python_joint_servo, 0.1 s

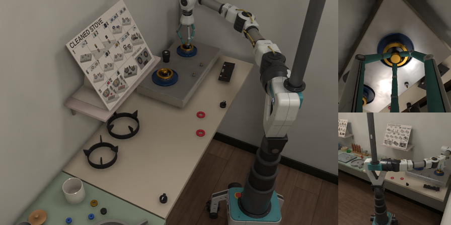R joints 90 81 -80 45 -96 97 -19, 424 -760 130, -1 2 -100, -96 30 2, 26, tips 0 -17 199, 19 11 199, -17 10 199. Torso joints 378. Base. Camera 458 1172 1434, 3 -71 -70, -100 -4 0
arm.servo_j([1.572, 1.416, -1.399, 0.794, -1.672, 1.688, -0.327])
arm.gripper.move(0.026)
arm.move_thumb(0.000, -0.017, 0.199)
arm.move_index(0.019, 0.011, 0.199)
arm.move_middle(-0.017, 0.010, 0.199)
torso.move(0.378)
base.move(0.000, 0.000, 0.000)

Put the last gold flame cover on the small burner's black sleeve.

arm.servo_j([1.561, 1.418, -1.400, 0.796, -1.663, 1.677, -0.325])
arm.gripper.move(0.011)
arm.move_thumb(0.000, -0.007, 0.197)
arm.move_index(0.005, 0.003, 0.194)
arm.move_middle(-0.002, 0.002, 0.193)
